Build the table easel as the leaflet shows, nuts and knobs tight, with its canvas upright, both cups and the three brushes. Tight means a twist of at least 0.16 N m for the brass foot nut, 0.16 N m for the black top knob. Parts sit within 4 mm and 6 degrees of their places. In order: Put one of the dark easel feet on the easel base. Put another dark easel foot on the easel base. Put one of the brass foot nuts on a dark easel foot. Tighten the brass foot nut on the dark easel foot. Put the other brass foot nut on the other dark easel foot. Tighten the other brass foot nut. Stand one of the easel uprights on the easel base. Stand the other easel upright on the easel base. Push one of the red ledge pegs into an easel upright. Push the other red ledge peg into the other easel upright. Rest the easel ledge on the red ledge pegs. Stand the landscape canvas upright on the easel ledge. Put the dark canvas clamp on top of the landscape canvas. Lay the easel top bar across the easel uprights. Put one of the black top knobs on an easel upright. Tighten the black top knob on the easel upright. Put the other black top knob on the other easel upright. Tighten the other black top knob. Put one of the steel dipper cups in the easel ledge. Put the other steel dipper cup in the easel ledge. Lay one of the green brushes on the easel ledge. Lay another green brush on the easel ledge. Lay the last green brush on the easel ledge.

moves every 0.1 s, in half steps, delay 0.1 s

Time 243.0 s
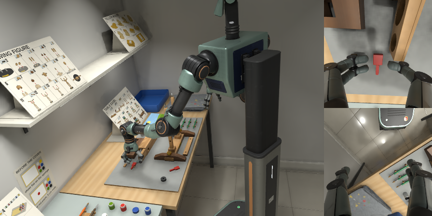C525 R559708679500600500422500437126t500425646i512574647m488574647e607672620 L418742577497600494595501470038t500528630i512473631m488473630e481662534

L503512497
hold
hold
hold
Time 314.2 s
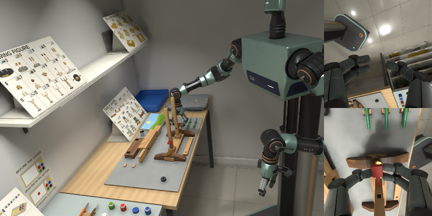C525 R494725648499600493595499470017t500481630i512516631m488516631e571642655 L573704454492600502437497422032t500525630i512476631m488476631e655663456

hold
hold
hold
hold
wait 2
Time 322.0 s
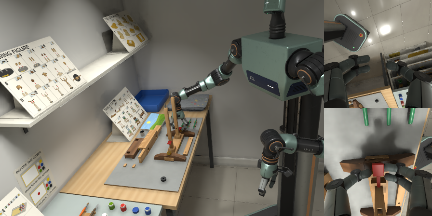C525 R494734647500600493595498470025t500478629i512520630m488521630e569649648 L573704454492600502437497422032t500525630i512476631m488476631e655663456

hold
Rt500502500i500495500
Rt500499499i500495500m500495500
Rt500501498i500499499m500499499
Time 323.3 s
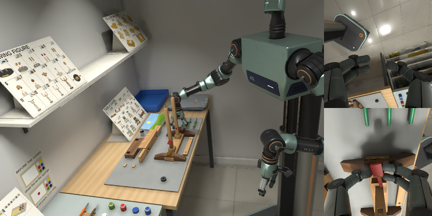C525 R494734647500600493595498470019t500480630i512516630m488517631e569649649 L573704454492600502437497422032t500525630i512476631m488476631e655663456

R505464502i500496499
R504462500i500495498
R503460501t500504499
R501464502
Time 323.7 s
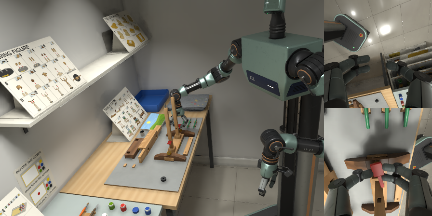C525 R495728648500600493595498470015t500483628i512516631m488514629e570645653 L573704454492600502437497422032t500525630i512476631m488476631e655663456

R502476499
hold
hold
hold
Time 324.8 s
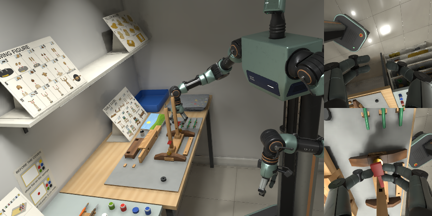C525 R494724647499600494591498459015t500483629i512516631m488514629e570642655 L573704454492600502437497422032t500525630i512476631m488476631e655663456

R499498494502516499500
hold
hold
hold
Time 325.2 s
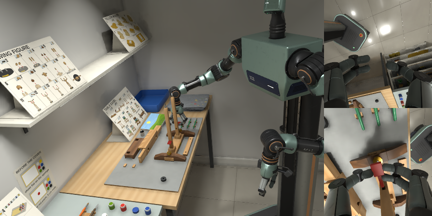C525 R493724646499600495587498451015t500483629i512516631m488514629e570643654 L573704454492600502437497422032t500525630i512476631m488476631e655663456

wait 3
R503496497t500507497i500492496m500495498
R503496492498500501500
R504496489i500491496
R503496492t500507497m500495498
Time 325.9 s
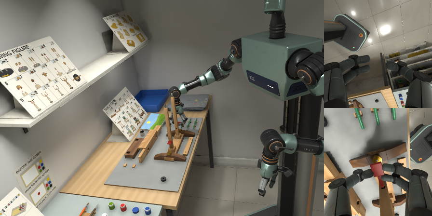C525 R493723645499600494587498451014t500483629i512515630m488514629e570643654 L573704454492600502437497422032t500525630i512476631m488476631e655663456

R502498495
hold
R501498497
R501496497
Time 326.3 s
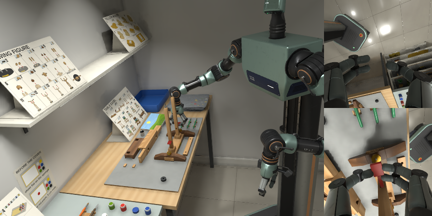C525 R493723644499600494587498451014t500483629i512515630m488513629e570643654 L573704454492600502437497422032t500525630i512476631m488476631e655663456

R502496495
R501496491
R500498489
R502498499
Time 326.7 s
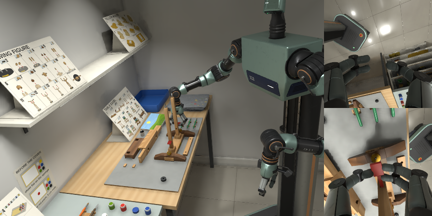C525 R493723643499600495587498451014t500483629i512515630m488513629e570644654 L573704454492600502437497422032t500525630i512476631m488476631e655663456

hold
hold
hold
hold
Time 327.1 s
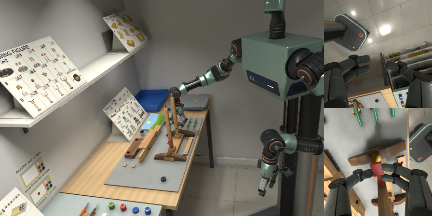C525 R493723643499600494587498451014t500483629i512515630m488513629e570643654 L573704454492600502437497422032t500525630i512476631m488476631e655663456

hold
hold
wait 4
R505496507t500507497i500493496m500497499
R506498515t500506497
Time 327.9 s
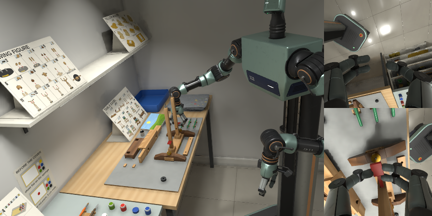C525 R493723643499600494587498451014t500483629i512515630m488513629e570643654 L573704454492600502437497422032t500525630i512476631m488476631e655663456

R506498513t500506498m500498499
Rt500505498i500494497
hold
Rm500498499
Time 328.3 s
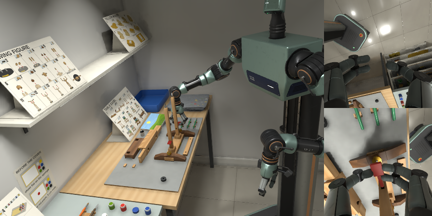C525 R494723646499600494587498451015t500482630i512515630m488513630e571642655 L573704454492600502437497422032t500525630i512476631m488476631e655663456

hold
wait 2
R503510503508502503500t500505498
R504524505515502504500
R505534502518502505500
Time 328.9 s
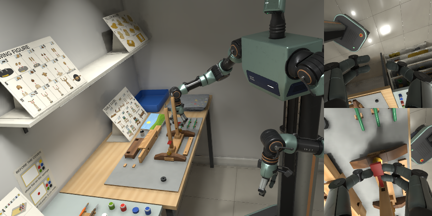C525 R494725646498600498587501450015t500482630i512515630m488513630e571643655 L573704454492600502437497422032t500525630i512476631m488476631e655663456

R503534501516502506500
R502530499511502504500
R501522497
R500512496
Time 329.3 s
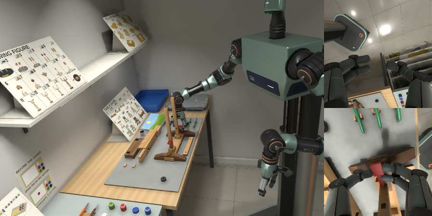C525 R494732646495600507586508449015t500482630i512515630m488513630e573649650 L573704454492600502437497422032t500525630i512476631m488476631e655663456

Rt500504498i500496498
Rt500501500i500499500m500499500
Rt500499500i500501500m500501500
Rt500498500i500502500m500502500
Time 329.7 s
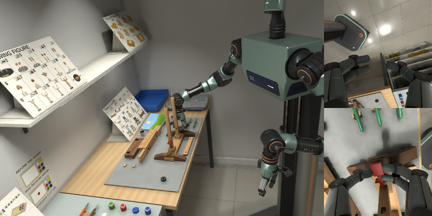C525 R494733646495600507586508450016t500481631i512516631m488514630e572650648 L573704454492600502437497422032t500525630i512476631m488476631e655663456

Rt500497500i500503500m500504500
Rt500496500i500504500m500504500
Rm500504500
Rt500499499m500503500
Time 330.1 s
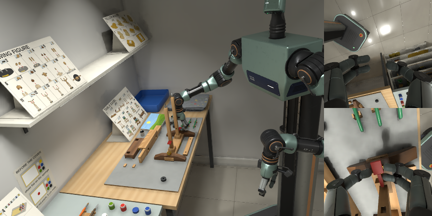C525 R494733646495600507586508450023t500478630i512519631m488517630e572650648 L573704454492600502437497422032t500525630i512476631m488476631e655663456

Rm500503501
hold
hold
R503498501496494500500
R503500503490486498500
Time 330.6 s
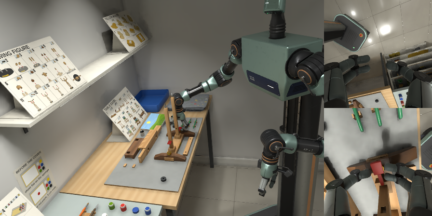C525 R494733646495600507586508450025t500478629i512520631m488520631e572650648 L573704454492600502437497422032t500525630i512476631m488476631e655663456

R502502506487478495500
R502502504487476495500
R502502504487478495500
R503500501488482497500
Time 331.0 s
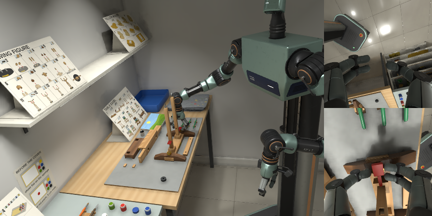C525 R494734647498600499592502461025t500478629i512520631m488520631e571649649 L573704454492600502437497422032t500525630i512476631m488476631e655663456

R503498501493488499500
hold
hold
R502498499t500505500i500496500m500496500
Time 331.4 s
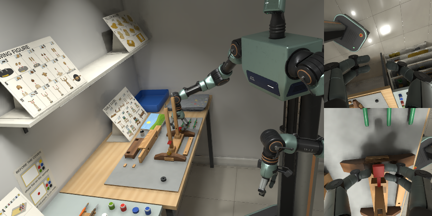C525 R494734647500600493595498470025t500478629i512520631m488520631e569648649 L573704454492600502437497422032t500525630i512476631m488476631e655663456

Rt500506500i500495500m500495500
Ri500495500m500495500
Rt500499500i500495500m500495500
Rt500501499i500499499m500499499
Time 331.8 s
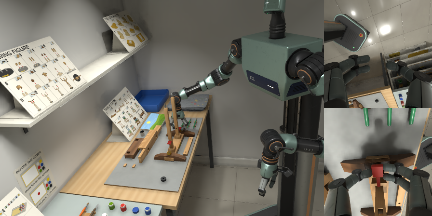C525 R494734647500600493595498470019t500481630i512517631m488517631e569649649 L573704454492600502437497422032t500525630i512476631m488476631e655663456

Rt500503497i500498498m500497498
Rt500506497i500498498m500497498
Rt500506497
Rt500507497i500497499m500496498
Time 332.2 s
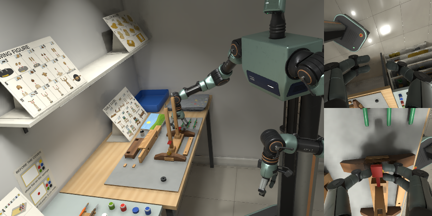C525 R494734647500600493595498470019t500480630i512516630m488517631e569649649 L573704454492600502437497422032t500525630i512476631m488476631e655663456

Rm500495498
Rt500506497
hold
hold
R504486500
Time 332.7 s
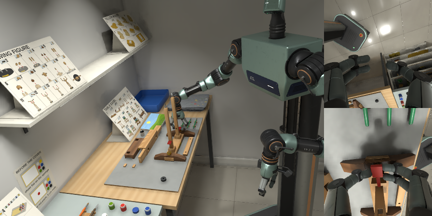C525 R494734647500600493595498470019t500480630i512516630m488517631e569649649 L573704454492600502437497422032t500525630i512476631m488476631e655663456

R503474503
R503464503t500507497i500497499
R503460501t500506498i500496499
R502460499
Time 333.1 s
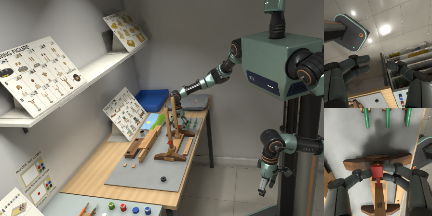C525 R494730647500600493595498470018t500481629i512516630m488516630e570646652 L573704454492600502437497422032t500525630i512476631m488476631e655663456

R502464499t500505498m500495498
R502476499
hold
hold
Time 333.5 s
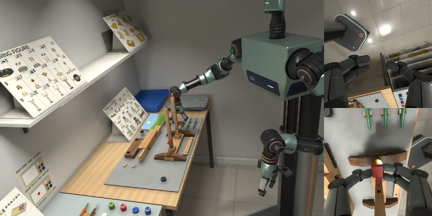C525 R494724647500600493595498470017t500482629i512516631m488516631e571641656 L573704454492600502437497422032t500525630i512476631m488476631e655663456

hold
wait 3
R501496497496504506500
R501494493494506511500
R502494495496504511500
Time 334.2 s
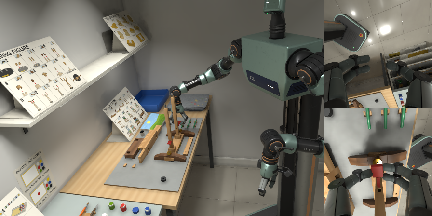C525 R494723647497600491595500468017t500482629i512516631m488516631e572639658 L573704454492600502437497422032t500525630i512476631m488476631e655663456

hold
R501498497
hold
hold
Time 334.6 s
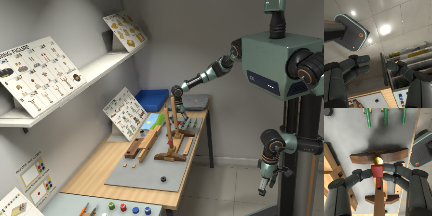C525 R494723646494599490594503467017t500482629i512516631m488516631e573639658 L573704454492600502437497422032t500525630i512476631m488476631e655663456

hold
hold
R501496497t500507497i500493497m500493497
R502492495t500508496i500493496
R501490491499498498500m500492496
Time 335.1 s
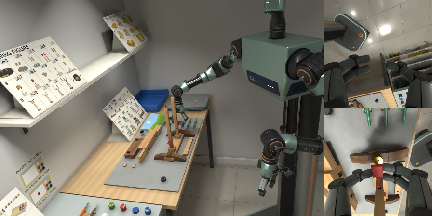C525 R494723646494599490594503467017t500482629i512515631m488516630e573639658 L573704454492600502437497422032t500525630i512476631m488476631e655663456

hold
R500496496500500500500
R500498496t500509496m500493497
hold
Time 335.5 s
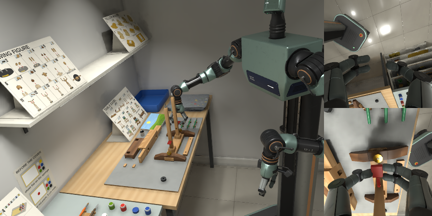C525 R493722645494599490595502468017t500482629i512515630m488516630e572639658 L573704454492600502437497422032t500525630i512476631m488476631e655663456

R501498497
R501498497
R501498493
R500498489
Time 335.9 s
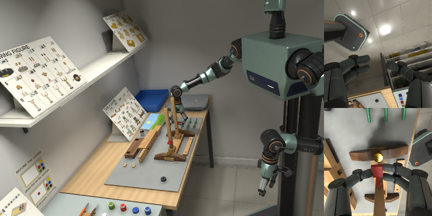C525 R493722644494599490595502468017t500482629i512515630m488516630e572639658 L573704454492600502437497422032t500525630i512476631m488476631e655663456

R499496487
R503496501
hold
R503498503
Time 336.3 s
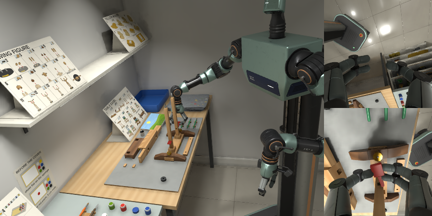C525 R493722644494599490595502468014t500483629i512515630m488514630e572640657 L573704454492600502437497422032t500525630i512476631m488476631e655663456

hold
hold
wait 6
R504496505t500506497i500493498m500495498
R507496510i500494498m500496499
